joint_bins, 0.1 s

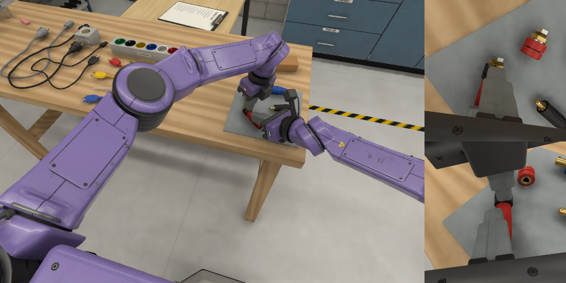R joints 78 35 82 94 47 19 26, 612 24 39, 54 69 -48, 79 -62 -1, 0. L joints 97 -2 62 40 80 93 64, 656 54 41, 10 12 -99, 79 -61 1, 0. Torso joints 671. Camera 118 21 574, 56 16 -81, 28 -96 0

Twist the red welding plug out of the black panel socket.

128 129 129 130 127 130 129 41 131 138 131 145 127 119 137 41 128
